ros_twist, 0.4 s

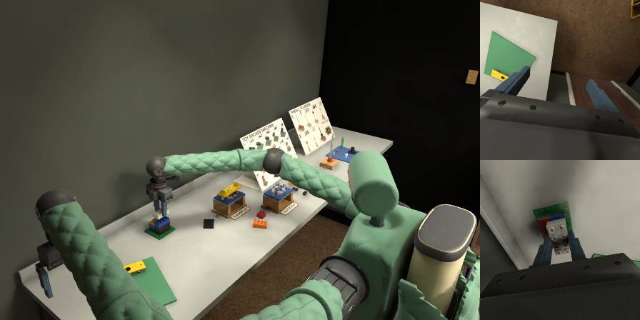R 903 147 107, 0 0 -100, -100 -8 0, 30. L 563 696 317, 0 0 -100, 0 100 0, 110. Base. Camera -234 1013 1009, 57 -70 -43, -77 -64 2

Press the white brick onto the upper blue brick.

right_twist: {linear: {x: -0.001, y: 0.001, z: -0.029}, angular: {x: 0.00, y: 0.00, z: -0.02}}
right_gripper: {position: 0.018}
left_twist: {linear: {x: 0.000, y: 0.000, z: 0.000}, angular: {x: 0.00, y: 0.00, z: 0.00}}
left_gripper: {position: 0.110}
cmd_vel: {linear: {x: 0.000, y: 0.000}, angular: {z: 0.000}}
